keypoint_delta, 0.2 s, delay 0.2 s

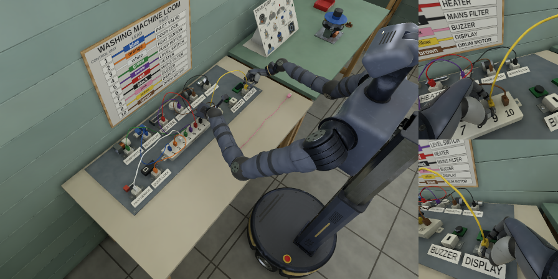R 246 1143 1203, -47 75 -47, -75 -4 67, 3, tips 17 35 123, 15 61 125, 7 45 63, -10 43 56, -22 42 51. L 29 1139 995, 28 87 41, 78 4 -62, 3, tips 17 -35 124, 16 -61 126, 7 -45 63, -10 -43 56, -22 -42 51. Base. Camera 1194, 2 81 58, 100 -3 0

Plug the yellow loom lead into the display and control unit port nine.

R500503500497501503503502497t501500500i500501500m500500500r500499500l500500500 L500503500497501501504502495t499492497i501511496m500500504r500503503l501501503 B500500500
